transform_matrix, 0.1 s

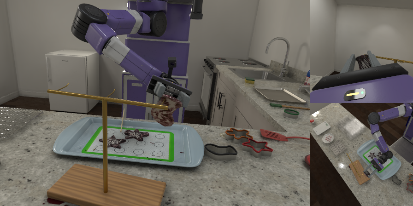R 989 124 255, 98 9 18, 3 -94 33, 45. Camera 1455 114 398, -94 -6 -33, -8 99 6
matrix: -0.203 0.026 0.979 0.989 0.320 -0.943 0.091 0.124 0.925 0.332 0.183 0.255; gripper: 0.045

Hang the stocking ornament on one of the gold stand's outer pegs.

matrix: -0.204 0.026 0.979 0.989 0.328 -0.940 0.093 0.124 0.922 0.340 0.183 0.255; gripper: 0.059
